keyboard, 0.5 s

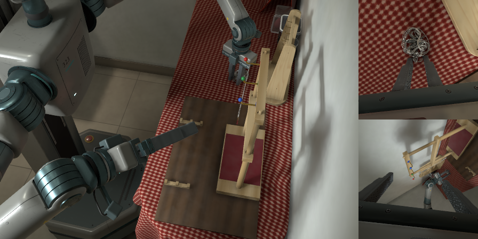R -17 655 437, 73 33 60, -57 78 25, 128. L 226 1099 1015, 0 100 0, 73 0 -68, 29. Base. Camera 1113, 0 80 59, 100 0 0

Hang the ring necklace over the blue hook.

L> a1 r10 x1
